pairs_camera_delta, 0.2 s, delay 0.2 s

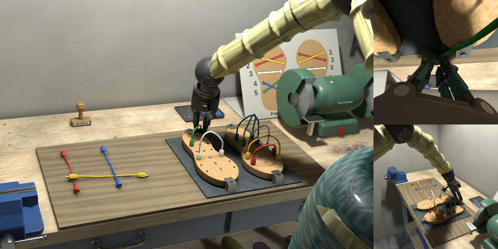R 45 -2 1672, -9 63 77, -99 -13 -1, 13. Camera 1652, 8 -89 -46

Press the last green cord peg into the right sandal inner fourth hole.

position x=+5 y=-21 z=-23 rotation rx=-7.2 ry=+7.2 rz=+4.5 grip=-13
